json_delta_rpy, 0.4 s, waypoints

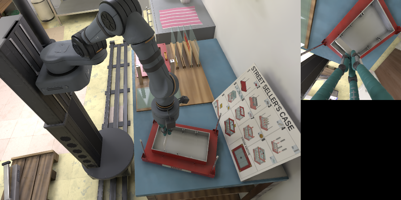R 472 -281 139, 0 1 -100, 93 -36 -1, 7. Base. Camera 444 -695 875, -3 63 -77, 99 -8 -10

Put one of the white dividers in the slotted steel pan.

{"arm": {"position": {"x": 0.7, "y": 4.6, "z": 1.6}, "rotation": {"roll": -0.6, "pitch": 0.0, "yaw": 0.1}, "grip": 0.00}, "base": {"forward": 0.0, "left": 2.9, "turn_left": 0.0}}
